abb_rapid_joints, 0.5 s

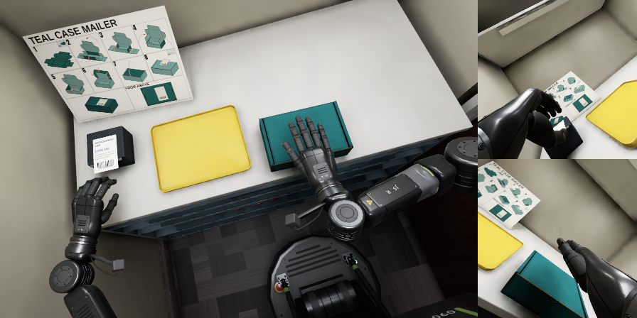R joints 57 14 -90 114 -11 -103 89, 433 24 988, 51 -2 -86, 86 -5 51, 29, tips 55 104 75, 26 143 97, 5 153 102, -18 145 97, -40 124 85. L joints 7 55 6 65 137 -46 -88, 510 533 1001, 68 -27 -68, -62 26 -74, 32, tips 15 -23 125, 21 -70 126, 4 -70 125, -13 -71 122, -28 -73 109. Torso joints 378. Base. Camera 230 187 1704, 34 0 -94, -30 -95 -10
T_ROB_R: MoveAbsJ [56.8,13.5,-90.0,114.1,-10.6,-103.1,89.2], vmax, fine, tool0;
T_ROB_R: g_MoveTo 29.4;
T_ROB_R: Set_thumb [55.3,103.8,74.5];
T_ROB_R: Set_index [26.3,143.3,96.6];
T_ROB_R: Set_middle [4.6,153.1,102.1];
T_ROB_R: Set_ring [-17.8,145.1,97.1];
T_ROB_R: Set_little [-39.9,123.6,84.7];
T_ROB_L: MoveAbsJ [7.3,55.1,6.4,65.2,136.9,-45.9,-87.8], vmax, fine, tool0;
T_ROB_L: g_MoveTo 32.1;
T_ROB_L: Set_thumb [14.8,-23.3,124.6];
T_ROB_L: Set_index [21.0,-70.3,125.6];
T_ROB_L: Set_middle [3.8,-70.4,125.5];
T_ROB_L: Set_ring [-12.6,-70.9,122.0];
T_ROB_L: Set_little [-27.6,-73.0,109.5];
Set_torso [378.3];
Set_base [0.0,0.0,0.0];

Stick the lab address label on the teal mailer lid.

T_ROB_R: MoveAbsJ [56.7,14.2,-90.1,115.5,-10.9,-103.8,89.3], vmax, fine, tool0;
T_ROB_R: g_MoveTo 29.9;
T_ROB_R: Set_thumb [55.2,103.8,74.6];
T_ROB_R: Set_index [26.4,143.4,96.5];
T_ROB_R: Set_middle [4.9,152.4,102.5];
T_ROB_R: Set_ring [-18.1,144.4,97.3];
T_ROB_R: Set_little [-39.7,123.7,84.7];
T_ROB_L: MoveAbsJ [5.4,55.5,7.5,67.5,137.2,-44.9,-87.3], vmax, fine, tool0;
T_ROB_L: g_MoveTo 32.5;
T_ROB_L: Set_thumb [14.6,-23.3,124.6];
T_ROB_L: Set_middle [3.7,-70.3,125.5];
T_ROB_L: Set_ring [-12.6,-70.8,122.0];
T_ROB_L: Set_little [-27.7,-72.8,109.5];
Set_base [31.9,22.3,3.4];
